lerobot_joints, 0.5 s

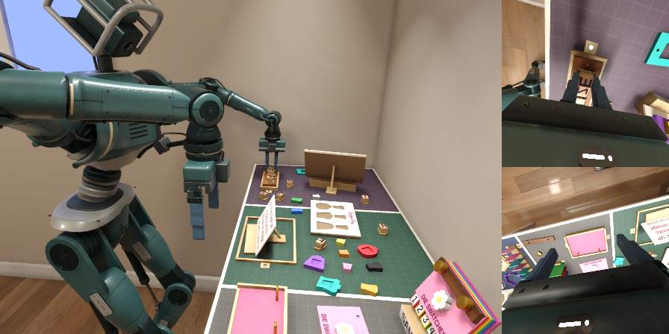R joints -28 115 31 117 -71 80 -142, 376 -339 1051, 0 0 -100, 0 100 0, 110. L joints 88 68 -110 77 -87 69 99, 458 492 856, -2 2 -100, 100 0 -2, 24. Torso joints 414. Base. Camera 523 -904 1364, -10 93 -34, 99 11 0
{"right_j1.pos": -28.3, "right_j2.pos": 114.5, "right_j3.pos": 30.7, "right_j4.pos": 117.4, "right_j5.pos": -70.8, "right_j6.pos": 80.4, "right_j7.pos": -141.9, "right_grip.pos": 100, "left_j1.pos": 87.5, "left_j2.pos": 67.8, "left_j3.pos": -110.4, "left_j4.pos": 77.0, "left_j5.pos": -86.7, "left_j6.pos": 68.9, "left_j7.pos": 99.1, "left_grip.pos": 22, "t1.pos": 414.0, "forward.pos": 0.0, "left.pos": 0.0, "turn_left.pos": 0.0}

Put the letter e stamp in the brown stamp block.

{"right_j1.pos": -28.7, "right_j2.pos": 115.0, "right_j3.pos": 30.9, "right_j4.pos": 117.1, "right_j5.pos": -70.6, "right_j6.pos": 80.2, "right_j7.pos": -141.9, "right_grip.pos": 100, "left_j1.pos": 85.7, "left_j2.pos": 66.7, "left_j3.pos": -110.5, "left_j4.pos": 75.3, "left_j5.pos": -86.2, "left_j6.pos": 67.1, "left_j7.pos": 98.5, "left_grip.pos": 11, "t1.pos": 413.8, "forward.pos": 0.1, "left.pos": 0.0, "turn_left.pos": 0.0}
